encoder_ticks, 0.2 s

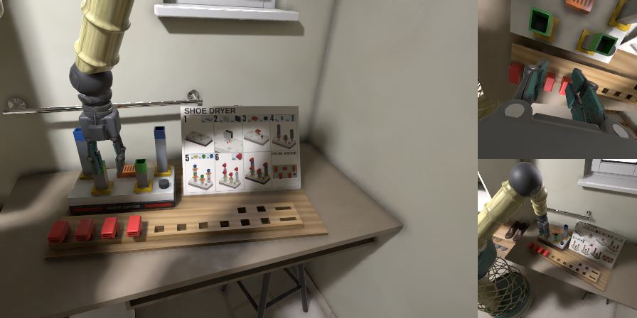R joints 132 13 32 121 -64 -36 44, 595 -47 207, 1 0 -100, 48 -88 0, 44. Torso joints 712. Camera 72 -561 633, 83 24 -51, 32 -95 6
3549,2193,2412,3429,1325,1644,2550,44,712

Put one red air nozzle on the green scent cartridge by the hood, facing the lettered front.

3548,2136,2383,3478,1272,1723,2642,44,712
